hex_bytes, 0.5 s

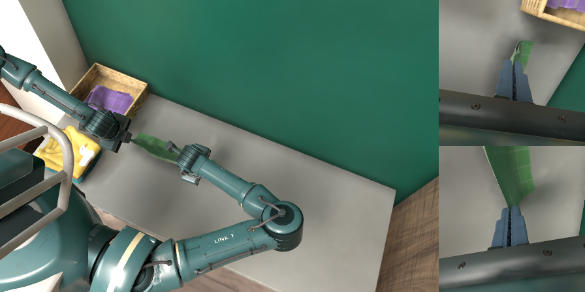R -12 1028 483, 12 94 31, 34 -33 88, 2. L -256 1029 586, 14 94 32, 36 -34 87, 2. Base. Camera 1911, 4 88 48, 100 -5 0

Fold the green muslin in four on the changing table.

80A53B8C57917FE7FFFFF8025378BE7A57FE7FFFFF800800800
